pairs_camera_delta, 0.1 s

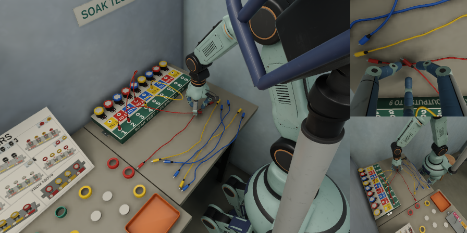R 97 -39 1009, 5 64 77, -96 24 -14, 36, tips 0 -25 147, 23 13 146, -23 13 147. Base. Camera 781, -3 -65 -76

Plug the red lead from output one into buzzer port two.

position x=+3 y=+9 z=+7 rotation rx=+0.0 ry=+0.9 rz=+1.0 grip=-1 thumb thumb_x=+0 thumb_y=+0 thumb_z=+0 index index_x=+0 index_y=+0 index_z=+0 middle middle_x=+0 middle_y=+1 middle_z=+0 | base forward=+0 left=+0 turn_left=+0.0
